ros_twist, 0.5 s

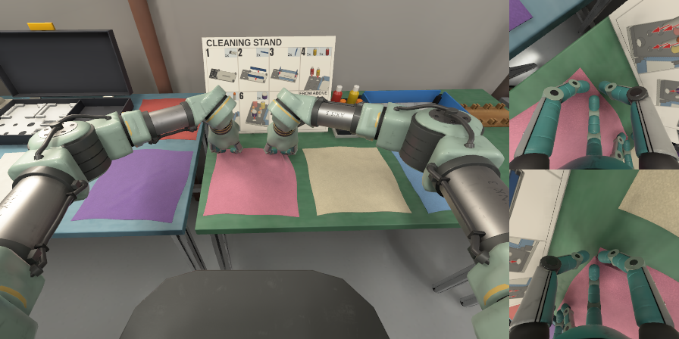R 656 -80 18, 42 -1 -91, -91 2 -42, 16, tips 0 -17 146, 14 8 146, -13 8 146. L 661 85 21, 42 -1 -91, 90 -3 42, 17, tips 0 17 146, 15 -8 147, -15 -8 147. Base. Head 0 48. Camera 106 0 533, 66 0 -75, 0 -100 0

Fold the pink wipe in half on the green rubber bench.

right_twist: {linear: {x: 0.000, y: 0.000, z: 0.000}, angular: {x: 0.00, y: 0.00, z: 0.00}}
right_gripper: {position: 0.022}
right_thumb: {thumb_x: 0.000, thumb_y: 0.000, thumb_z: 0.000}
right_index: {index_x: 0.003, index_y: 0.002, index_z: 0.001}
right_middle: {middle_x: -0.005, middle_y: 0.003, middle_z: 0.001}
left_twist: {linear: {x: 0.000, y: 0.000, z: 0.009}, angular: {x: 0.00, y: 0.00, z: 0.00}}
left_gripper: {position: 0.020}
left_thumb: {thumb_x: 0.000, thumb_y: 0.005, thumb_z: 0.000}
left_index: {index_x: 0.002, index_y: -0.003, index_z: -0.001}
left_middle: {middle_x: -0.003, middle_y: -0.001, middle_z: -0.001}
cmd_vel: {linear: {x: 0.000, y: 0.000}, angular: {z: 0.000}}
head: {pan: 0.00, tilt: 0.00}
